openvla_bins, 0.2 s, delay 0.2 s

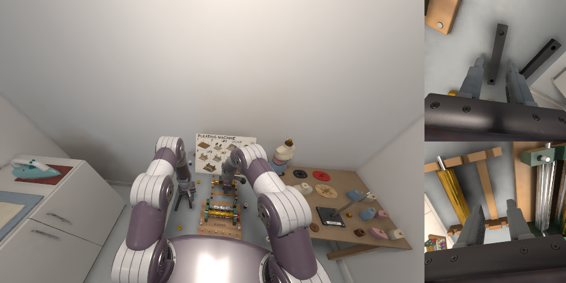R 84 291 872, 0 72 69, -10 69 -72, 36. L -147 344 893, 0 72 69, -97 17 -18, 36. Base. Camera 920, 0 -72 -69

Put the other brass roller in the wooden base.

132 119 147 128 128 128 98 128 128 128 128 128 128 99 128 128 128
